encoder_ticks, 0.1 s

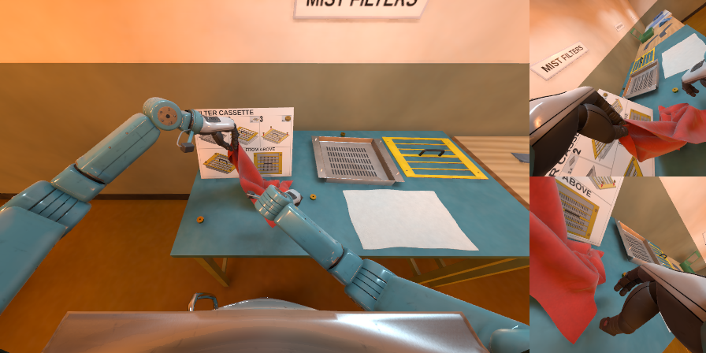R joints 23 1 -48 93 -22 -105 84, 428 -81 65, 1 -1 -100, 72 -70 1, 56, tips 15 11 124, 21 82 125, 4 82 125. L joints 58 35 -50 90 74 -56 -17, 556 104 257, 15 -21 -97, -55 79 -26, 0, tips 14 -39 125, 19 -49 125, 5 -47 125. Torso joints 445. Base. Head 0 50. Camera 107 0 638, 64 0 -77, 0 -100 0
2312,2064,1500,3109,1797,850,3004,56,15,11,124,21,82,125,4,82,125,2704,2443,1484,3071,2895,1410,1856,0,14,-39,125,19,-49,125,5,-47,125,445,0,0,2048,2048,2616

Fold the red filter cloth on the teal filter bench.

2311,2066,1497,3111,1799,854,3000,56,15,12,124,21,82,125,4,83,125,2704,2443,1484,3071,2894,1410,1856,0,17,-58,117,19,-36,119,4,-41,122,445,0,0,2048,2046,2616
